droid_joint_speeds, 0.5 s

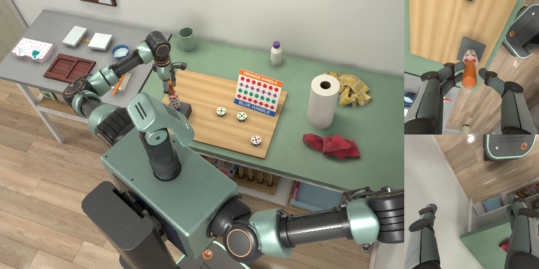R joints -46 136 124 91 -29 -37, 374 -356 154, 0 0 -100, 0 100 0, 126, tips 0 -75 146, 12 74 147, -12 74 147. L joints 3 67 109 69 -100 57, 414 465 212, 0 0 -100, -77 -64 0, 23, tips 0 21 145, 12 -19 147, -12 -19 147. Torso joints 720. Base. Camera -185 -492 1516, 33 45 -83, 68 -72 -12

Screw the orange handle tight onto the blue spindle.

[0.00, 0.00, 0.00, 0.00, 0.00, 0.00, 0.00, 0.000, 0.000, 0.000, 0.000, 0.000, 0.000, 0.000, 0.000, 0.000, 0.04, -0.05, -0.01, -0.04, -0.04, 2.11, 0.81, 0.000, 0.000, 0.000, 0.000, 0.000, 0.000, 0.000, 0.000, 0.000, 0.000, 0.000, 0.000, 0.000]
